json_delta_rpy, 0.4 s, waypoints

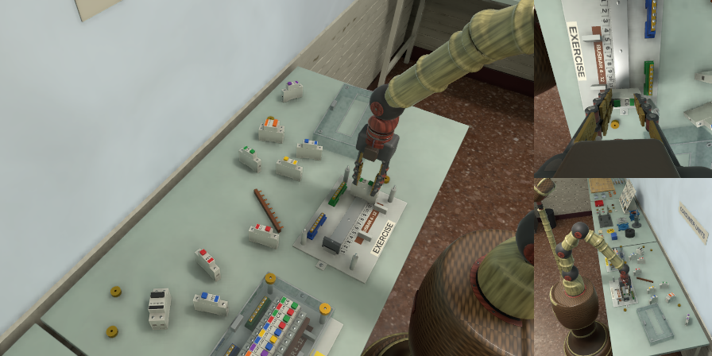R 403 -213 78, 0 -1 -100, 98 -21 0, 43. Base. Camera 390 632 975, 23 -63 -74, -94 -34 0

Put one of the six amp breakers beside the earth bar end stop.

{"arm": {"position": {"x": -1.2, "y": 0.7, "z": 1.5}, "rotation": {"roll": 0.1, "pitch": -0.5, "yaw": 0.1}, "grip": 0.44}, "base": {"forward": -0.2, "left": -0.1, "turn_left": 0.0}}
